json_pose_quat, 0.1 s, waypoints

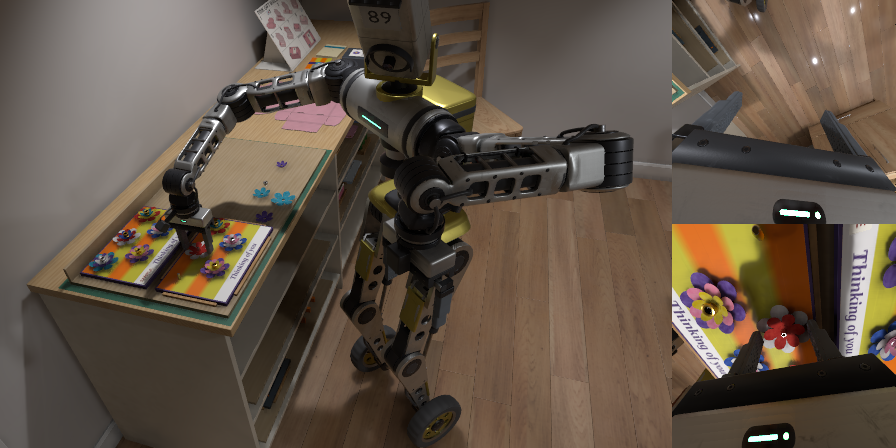R 513 -241 47, -1 0 -100, 67 -74 -1, 62. L 323 429 349, 0 0 -100, 0 100 0, 110. Base. Camera 690 855 949, -37 -68 -63, -86 51 -4
{"right": {"position": [0.513, -0.241, 0.047], "rotation": [0.002, -0.932, -0.361, 0.003], "gripper": 0.062}, "left": {"position": [0.323, 0.429, 0.349], "rotation": [0.001, -0.001, 1.000, 0.000], "gripper": 0.110}, "base": [0.000, 0.000, 0.000]}

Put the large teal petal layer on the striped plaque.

{"right": {"position": [0.509, -0.242, 0.063], "rotation": [-0.002, -0.932, -0.362, -0.001]}}
